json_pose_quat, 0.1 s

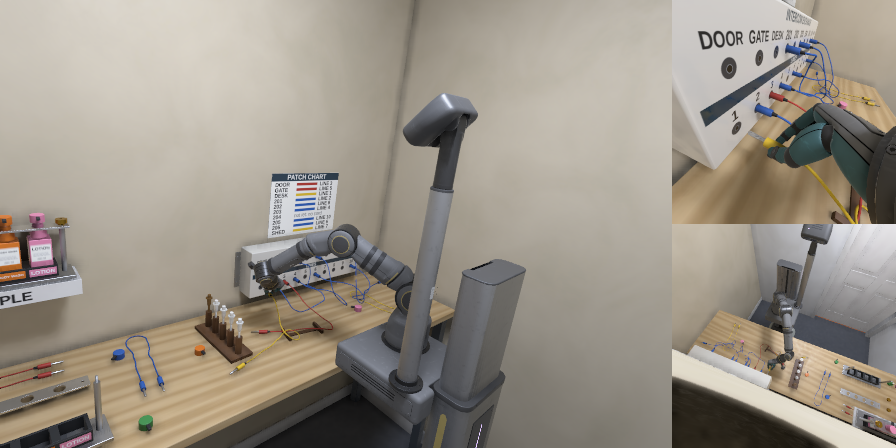R 603 138 104, 55 -1 -84, -1 -100 0, 2, tips 15 29 105, 13 50 106, 6 38 53. Base. Camera -511 926 777, 69 -68 -26, -68 -73 11
{"arm": {"position": [0.603, 0.138, 0.104], "rotation": [0.002, 0.958, -0.006, 0.286], "gripper": 0.002, "thumb": [0.015, 0.029, 0.105], "index": [0.013, 0.050, 0.106], "middle": [0.006, 0.038, 0.053]}, "base": [0.000, 0.000, 0.000]}

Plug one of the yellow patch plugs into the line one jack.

{"arm": {"position": [0.605, 0.138, 0.103], "rotation": [0.001, 0.958, -0.005, 0.288], "gripper": 0.000, "thumb": [0.014, 0.038, 0.102], "index": [0.014, 0.040, 0.103], "middle": [0.006, 0.038, 0.052]}}
